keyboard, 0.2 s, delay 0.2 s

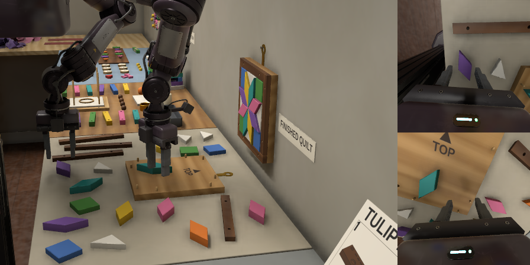R -98 528 1285, 0 100 0, 60 0 -80, 54. L -380 545 1423, 0 100 -1, 98 0 18, 54. Base. Camera 600, 0 32 95, 100 -1 0

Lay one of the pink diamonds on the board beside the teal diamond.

R> d9 f3 s34 q8
